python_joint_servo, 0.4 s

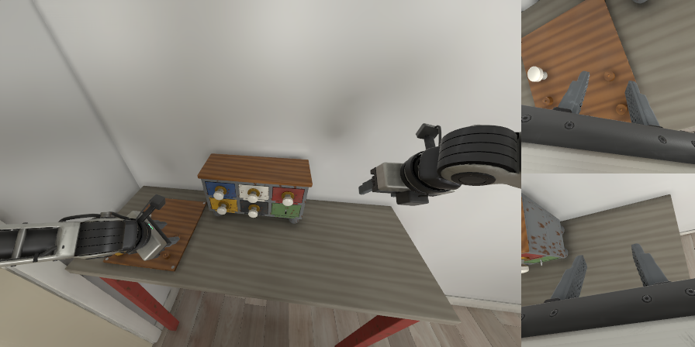R joints 121 56 -123 125 66 -61 -107, 472 -216 236, 56 2 -83, 5 -100 0, 62. L joints 80 85 -118 132 23 -51 -138, 376 326 76, 58 3 -81, -46 -81 -36, 50. Torso joints 482. Base. Camera 125 14 528, 78 12 -62, 16 -99 0
right.servo_j([2.104, 0.984, -2.143, 2.188, 1.148, -1.072, -1.864])
right.gripper.move(0.062)
left.servo_j([1.402, 1.477, -2.053, 2.312, 0.398, -0.885, -2.416])
left.gripper.move(0.050)
torso.move(0.482)
base.move(0.000, 0.000, 0.000)

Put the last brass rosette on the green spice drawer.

left.servo_j([1.487, 1.607, -1.937, 2.125, 1.103, -0.947, -2.583])
